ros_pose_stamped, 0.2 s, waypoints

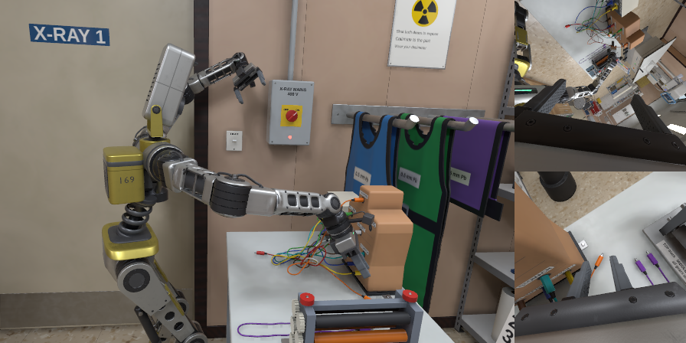R 472 -601 925, 42 -39 -82, -68 -74 0, 32. L 438 46 1391, -10 -78 -62, 51 -58 64, 110. Base. Camera -197 -1172 1385, 47 85 -23, 88 -48 4
right_pose: {position: {x: 0.4723, y: -0.6009, z: 0.9251}, orientation: {x: 0.889, y: -0.345, z: 0.279, w: 0.109}}
right_gripper: {position: 0.0324}
left_pose: {position: {x: 0.4377, y: 0.0459, z: 1.3914}, orientation: {x: 0.873, y: 0.219, z: -0.160, w: 0.405}}
left_gripper: {position: 0.1100}
base: {forward: 0.0000, left: 0.0000, turn_left: 0.000}

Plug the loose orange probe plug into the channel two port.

right_pose: {position: {x: 0.4872, y: -0.6068, z: 0.8800}, orientation: {x: 0.889, y: -0.345, z: 0.281, w: 0.108}}
left_pose: {position: {x: 0.4378, y: 0.0457, z: 1.3912}, orientation: {x: 0.873, y: 0.219, z: -0.161, w: 0.405}}
base: {forward: 0.0001, left: 0.0000, turn_left: 0.000}
